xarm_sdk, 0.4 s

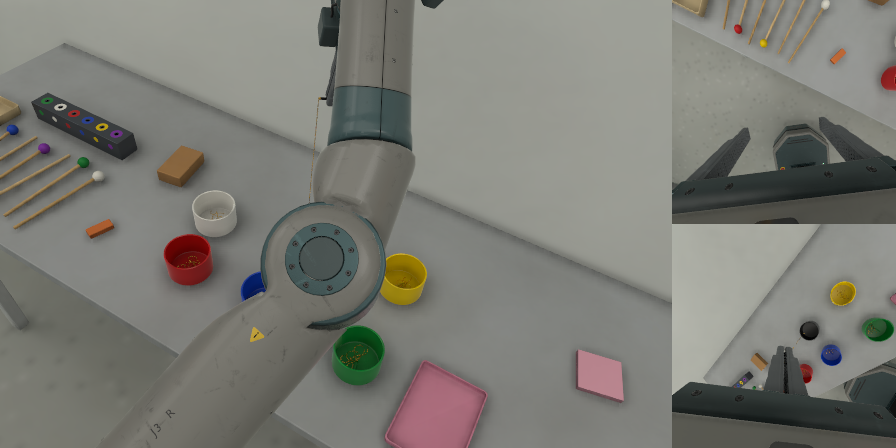R 713 -576 1187, 36 9 -93, -93 -4 -36, 3. L 644 80 1038, 0 0 -100, 0 -100 0, 128. Camera 54 -502 1630, 67 -10 -74, -7 -100 7
right.set_servo_cartesian([713.1, -576.3, 1186.8, -158.7, 4.1, -85.7])
right.set_gripper_position(18)
left.set_servo_cartesian([643.8, 79.7, 1037.8, -179.9, 0.1, 0.0])
left.set_gripper_position(850)

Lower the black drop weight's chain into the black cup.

right.set_servo_cartesian([716.8, -574.5, 1186.7, -158.5, 4.0, -85.7])
right.set_gripper_position(0)
left.set_servo_cartesian([643.6, 79.6, 1037.9, -179.9, 0.1, 0.0])
